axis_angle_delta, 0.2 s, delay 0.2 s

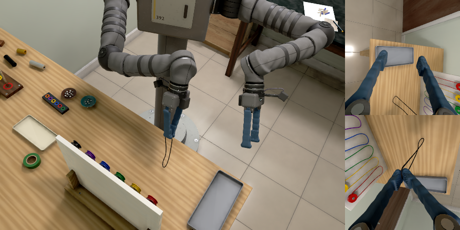R 619 97 227, 47 -2 -88, -78 45 -43, 0. L 607 371 270, 65 17 -74, 72 -46 52, 70. Camera 1189 148 1093, -60 -5 -80, -18 98 8

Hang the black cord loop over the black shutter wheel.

right position: 3.7 -6.0 3.4; rotation: 0.87 -0.49 0.04 1.1; gripper: 0.0
left position: 0.0 0.0 0.0
